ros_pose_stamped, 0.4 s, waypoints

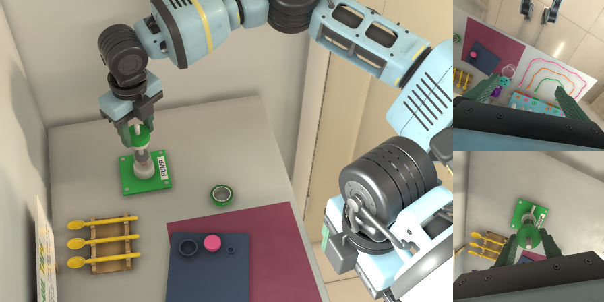R 551 -553 130, 0 1 -100, -93 -36 0, 44. L 432 -17 367, 0 0 -100, 0 100 0, 110. Base. Camera 724 257 1087, -25 -57 -78, -91 41 -1
right_pose: {position: {x: 0.5506, y: -0.5535, z: 0.1298}, orientation: {x: -0.824, y: 0.567, z: 0.004, w: 0.005}}
right_gripper: {position: 0.0441}
left_pose: {position: {x: 0.4320, y: -0.0173, z: 0.3667}, orientation: {x: 0.001, y: -1.000, z: 0.000, w: 0.000}}
left_gripper: {position: 0.1100}
base: {forward: 0.0000, left: 0.0000, turn_left: 0.000}

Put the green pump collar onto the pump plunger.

right_pose: {position: {x: 0.5504, y: -0.5535, z: 0.1218}, orientation: {x: -0.824, y: 0.567, z: 0.004, w: 0.005}}
right_gripper: {position: 0.0349}
left_pose: {position: {x: 0.4320, y: -0.0172, z: 0.3667}, orientation: {x: 0.001, y: -1.000, z: 0.000, w: 0.000}}
base: {forward: -0.0001, left: 0.0000, turn_left: 0.000}
